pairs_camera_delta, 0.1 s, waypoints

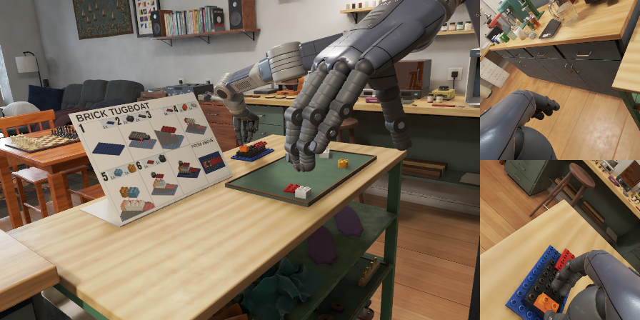R 15 -72 1372, 6 96 29, 50 -27 82, 27, tips 15 25 125, 24 68 125, 7 67 125, -10 42 59, -22 41 53. L 111 -14 374, 6 96 29, 96 -13 23, 96, tips 15 12 123, 21 -106 124, 4 -106 125, -13 -107 122, -28 -104 102. Base. Camera 396, -6 -96 -29

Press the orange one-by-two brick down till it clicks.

R: position x=+0 y=-5 z=-2 rotation rx=+0.3 ry=+0.3 rz=+0.3 grip=+1 thumb thumb_x=+0 thumb_y=-1 thumb_z=+0 index index_x=+0 index_y=+1 index_z=+0 middle middle_x=+0 middle_y=+2 middle_z=+0 ring ring_x=+0 ring_y=-1 ring_z=+7 little little_x=+1 little_y=-2 little_z=+6 | L: position x=+0 y=+0 z=+0 rotation rx=+0.0 ry=+0.0 rz=+0.1 | base forward=+0 left=+0 turn_left=+0.0
